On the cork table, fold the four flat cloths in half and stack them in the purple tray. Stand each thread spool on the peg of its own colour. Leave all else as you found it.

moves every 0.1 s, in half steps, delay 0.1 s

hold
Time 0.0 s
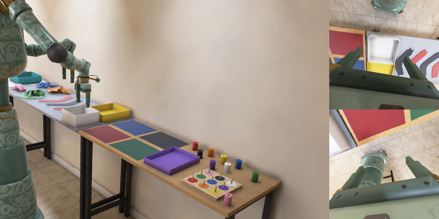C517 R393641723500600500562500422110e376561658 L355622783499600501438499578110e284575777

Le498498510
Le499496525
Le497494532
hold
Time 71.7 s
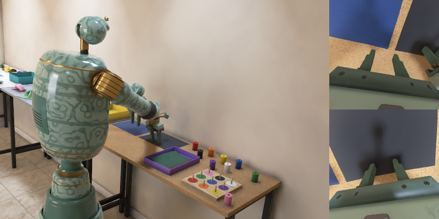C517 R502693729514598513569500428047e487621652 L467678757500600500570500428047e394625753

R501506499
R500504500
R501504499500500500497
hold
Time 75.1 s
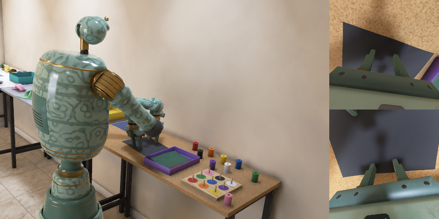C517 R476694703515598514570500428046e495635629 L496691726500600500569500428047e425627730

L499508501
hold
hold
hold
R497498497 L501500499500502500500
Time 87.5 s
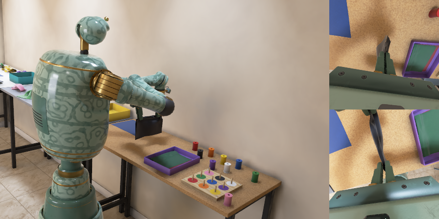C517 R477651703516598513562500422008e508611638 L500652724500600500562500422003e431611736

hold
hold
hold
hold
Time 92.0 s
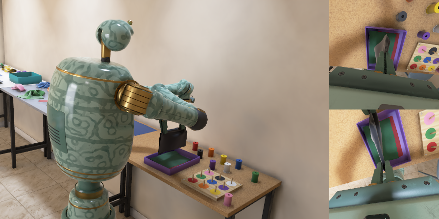C517 R512651656518598510565495424008e541610593 L534652678503600496565495424003e463611692

R526500469489492491500 L521500476491492490500
R529502469489492491500e514494482 L521502476491492490500
R529502469489492491500 L523502474491492490500
R529504469489492491500 L523504474491492490500
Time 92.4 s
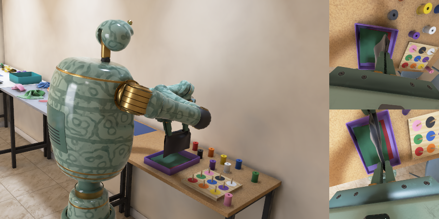C517 R518652649524597503568485429008e544607589 L539652673510599490568486428003e463613689

R528508472491492490500 L522508477491492490500
R528514472491494490500 L522512477491492490500
R525516477492496491500 L521516478491494490500
R522520480493498493500 L519520483492498491500
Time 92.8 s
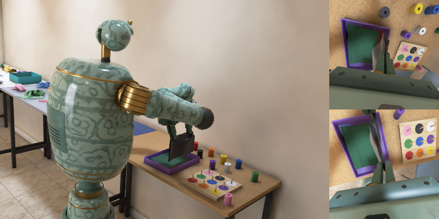C517 R524654643531595498571476434008e547606586 L544654668518597484571476434003e464616686

R515522484495498494500 L513522488495498494500
R509522489496498496500e496522490 L509520492
R503516494 L505514493497500497500
R503510497 L503510494
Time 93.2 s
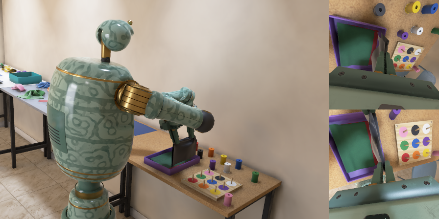C517 R527659641534594495571471436008e547608583 L546659665521596481571471435003e464618684

hold
hold
hold
hold
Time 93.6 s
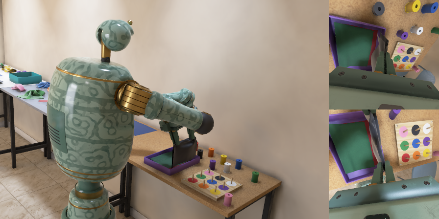C517 R527659640535594495571471436008e546610583 L547660665522596480570470435003e464619683

hold
hold
hold
hold
hold
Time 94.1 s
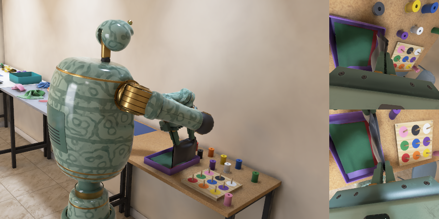C517 R527659640535594495571471436008e546610583 L547660665522595480570470435003e464619683

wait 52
R497502500 L500502500
R497506500 L499506501
R497514500499500499500 L497514503499500499500
R496520501497500497500 L496520504
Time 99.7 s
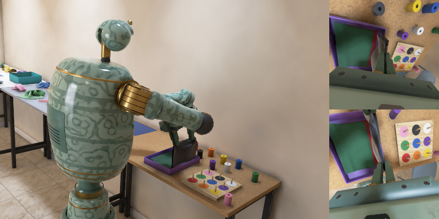C517 R527660640535594495571470436008e546610583 L547661665522595480570470436003e464619683

R491524505 L494522505497500497500
R490524509497500497500 L490524507
R484524515 L482526513499500496500
R476524519497500497500 L478524520499500496500
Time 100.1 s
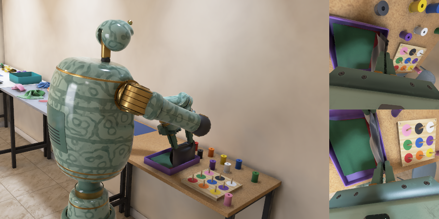C517 R526666642537593493570467436008e544613585 L545666666523595478570468436003e461622684

R470524524 L472524525497500497500
R467520527499500496500e468518534 L470522527497500497500
R467520527 L469522528497500497500
R467520527499500499500 L469520528
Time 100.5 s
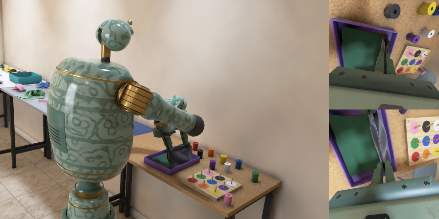C517 R520671647539592491569465437008e538616591 L539671672526594477569465436003e454627688

R470522524499500499500 L472522525499500499500
R472524523 L473526524497500497500
R473526521499500499500 L475528523
R473526521 L476528521499500499500
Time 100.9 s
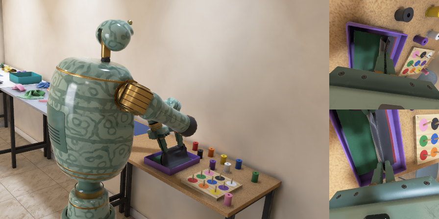C517 R514676653540591490568463437008e532620598 L533676677527593475568463437003e447631692

R475528523499500499500 L478526520
R475530520 L478528520499500499500
R476528519 L479528519
R479524516501498499500 L481526517499498499500
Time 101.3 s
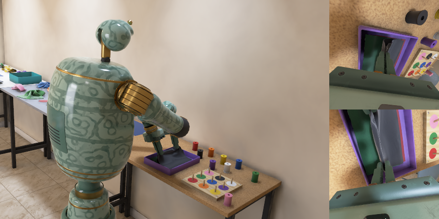C517 R509682657541591489568462437008e524623602 L528682682528592474568462437003e442634693

R484520515 L485520513
R488516511500500500500 L488516511
R490510507 L493512507
R494506503 L496508504
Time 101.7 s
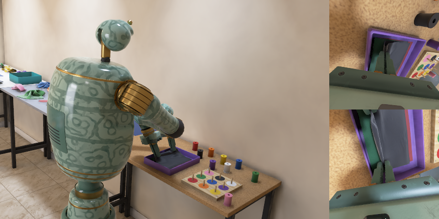C517 R506687660541590489568461437008e519625605 L525687684529592474568461438003e438636694

R496502501
hold
L500498500
hold
R500500500499500499500
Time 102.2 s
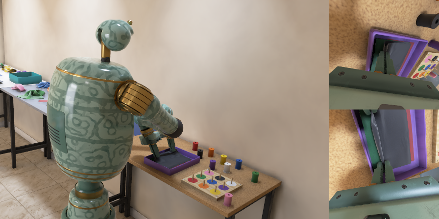C517 R505687661541590489568461437008e518626605 L525688685529592474568461438003e437636694

R500498500497500497500 L500498500497500497500
R497496500496500496500 L499496501495500494500
R496494501492500491500 L499494501492500491500
R496492501489500488500 L499492501491500490500
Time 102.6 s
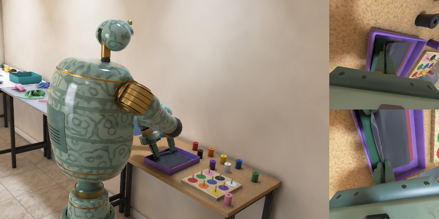C517 R505687661544589487567458438008e517625606 L525687685531591471567458439003e436637694

R496490501489500488500 L496492501489500488500
R494490503491500490500 L497492503489500488500
R497494503492500491500 L499494501492500488500
R499496501493500493508 L499494501495500491513
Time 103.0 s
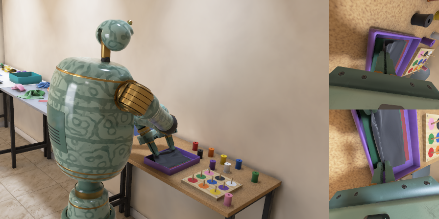C517 R504685661551584480563448442008e511624611 L524686685538585465563448442003e432638695

hold
hold
R499498499
hold
R499496501 L497498500
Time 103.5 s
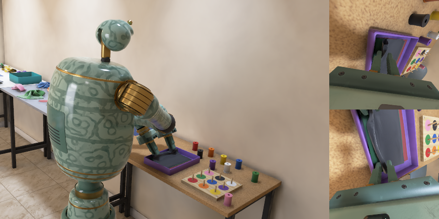C517 R504685661553582478562445443016e509623612 L524685685540584463562445443016e431639695

R497494503 L496494501
R491488505 L493488507
R488482508 L490482509
R487476512 L487476512
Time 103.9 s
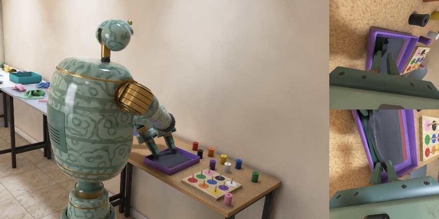C517 R503684662553582478562445443016e509622613 L523684686540584463562446443016e430639696

R484472515 L484472515
R481470517 L482468516
R481470515 L481470515
R484474512 L484474512
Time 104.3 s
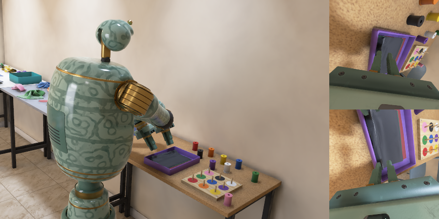C517 R500678665553582478562445443016e506619616 L520679689540584463562445443016e427637699

R488480511 L488478511
R493486507 L493486507
R496490504e498482510 L496492504
L497496503
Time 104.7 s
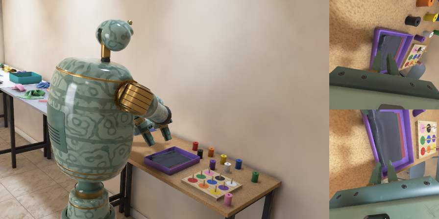C517 R497674668553582478562445443016e504616619 L518674692540584463562445443016e424635702

hold
R499500499
hold
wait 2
B500501500
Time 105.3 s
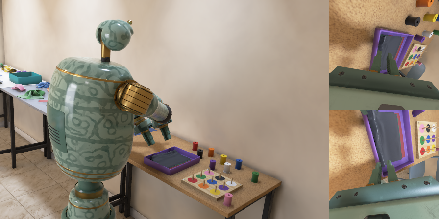C517 R497673668553582478562445443016e504614619 L517674692540584463562445443016e424635702

B500505500
B499510500
B499515500
L497498500 B499520500
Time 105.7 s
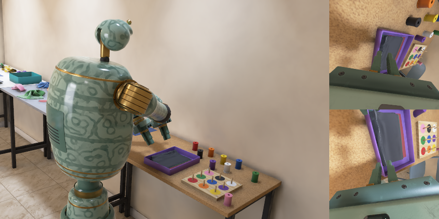C517 R495674670553582479562446443016e503614621 L516674694540584463562446443016e423635703

B499525500
B498530500
B498535500
B497539500
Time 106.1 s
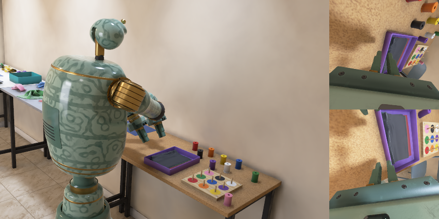C517 R488674678553582479562446443016e496614629 L508674702540584463562446443016e416635711

B497542500
B497546500
B497549500
B497551500
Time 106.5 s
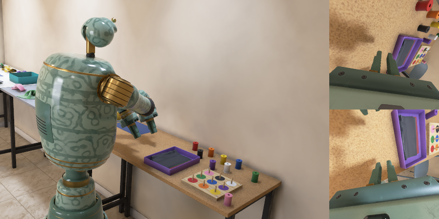C517 R475673692553582479562446443016e484614642 L496674716540584463562446443016e404635724

B497553501
B497555501
B497555500
B497556500
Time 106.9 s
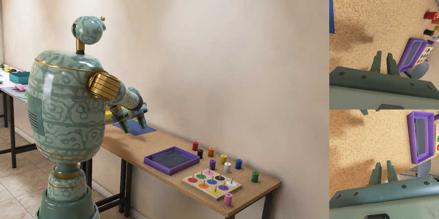C517 R460673709553582479562446443016e470614659 L480674733540584463562445443016e389635741

B496556500
B496556500
B497555500
B497553500
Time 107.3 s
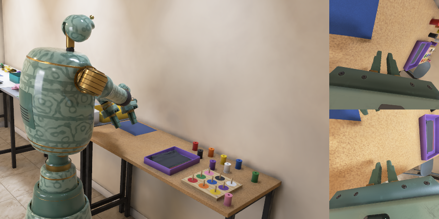C517 R444673727553582479562445443016e454614676 L464674751540584463562445443016e373635759

B497551500
B497548500
B497545501
B497542501
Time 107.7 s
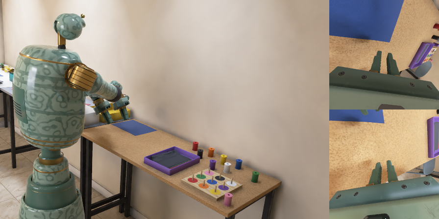C517 R430673743553582479562445443016e439614693 L450674767540584463562445443016e359635775

B498539500
B498535500
B498530500
B498525500
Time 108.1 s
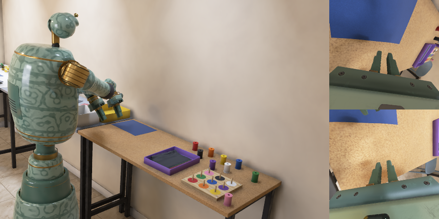C517 R419674755553582479562445444016e428614705 L439674779541584463562445443016e347635787

B499520500
B499515500
B500510500
hold
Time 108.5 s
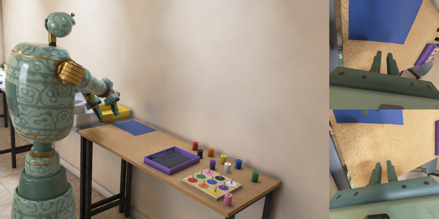C517 R414674761553582479562445443016e422614712 L434674785541584463562445443016e341635794

hold
hold
hold
hold
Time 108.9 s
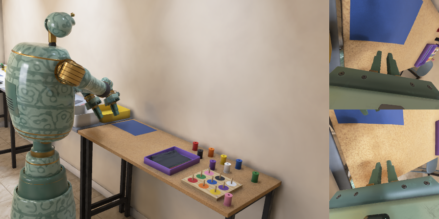C517 R414673761553582479562446443016e421614713 L434674785540584463562446443016e340635795

hold
hold
L499498501501500501500
R503500500501500501503 L497496503503500503504
R508502503503500503500 L491494508505502506500
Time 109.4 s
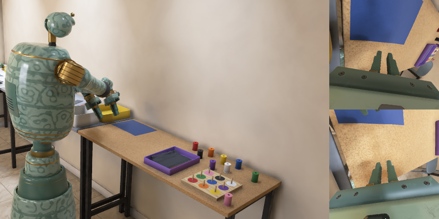C517 R414673761553582479562446443016e421614713 L434674785540584464562446443016e341635795

R514504506504500504500 L486494515511502512511
R522506510507502507500 L480492526516502518500
R530508513509502510506 L474492534523504522508
R543510518514502512500 L470492538526504525500
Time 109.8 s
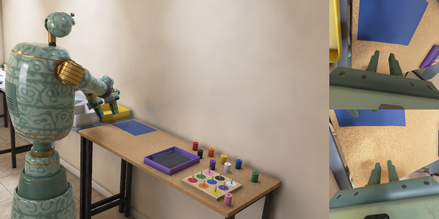C517 R417674763550585481563449441019e424615711 L431672789533589470565455439027e342632798

R551512524516502515506 L468492539527504527506
R559516527516502518500 L468490539525504528500
R564518529517502519505 L471490537524504527504
R564518529520502519500 L474490531520504522500
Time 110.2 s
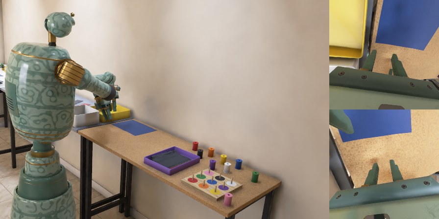C517 R427677767540591489567463436031e431617707 L425671797514598487569481431041e345625802

R561518529520502519504 L482490525518502516500
R557520527519502518500 L488490516511502512500
R555520526518502516504 L491492508505502506500
R550520522516502515500 L496492504503500503500
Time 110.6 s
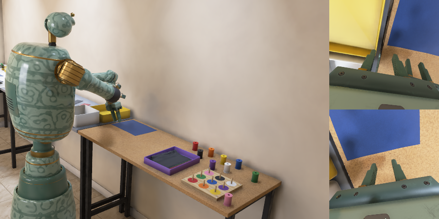C517 R440681773527596501569482430040e437618703 L421669803501600499569498428045e348620803

R541520519514502512500 L497494500
R533520516512500511500 L499494499
R525520513508500509500
R518520508505500506500
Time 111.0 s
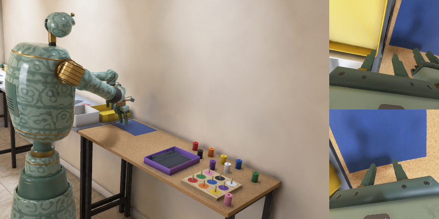C517 R449685777518598510570494428044e439618701 L420668803500600500570500428045e348619804

R510520505504500504503
R504518502
R500514500
R499510501
